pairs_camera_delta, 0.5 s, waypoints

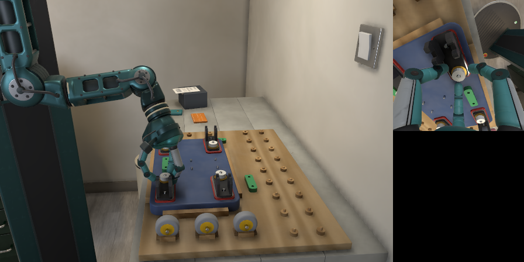R -80 112 872, 2 92 40, -66 -29 69, 44, tips 0 -31 151, 26 15 152, -26 15 152. Base. Camera 1323, -1 -92 -40

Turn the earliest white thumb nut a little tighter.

position x=+0 y=-9 z=-4 grip=+6 thumb thumb_x=+0 thumb_y=-3 thumb_z=+0 index index_x=+5 index_y=+2 index_z=+1 middle middle_x=-2 middle_y=+1 middle_z=+0 | base forward=+0 left=+0 turn_left=+0.0
